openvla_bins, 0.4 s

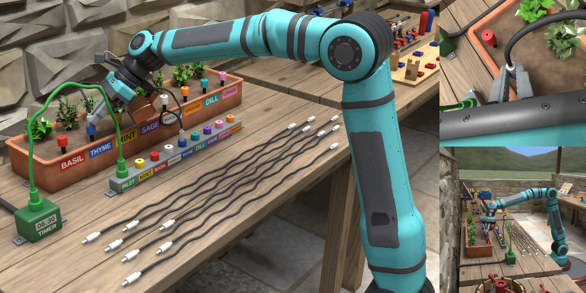R -323 -72 1405, -64 76 7, -41 -42 81, 12. Camera 1527, 1 -89 -46

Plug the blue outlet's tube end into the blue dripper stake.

128 125 127 127 127 129 52
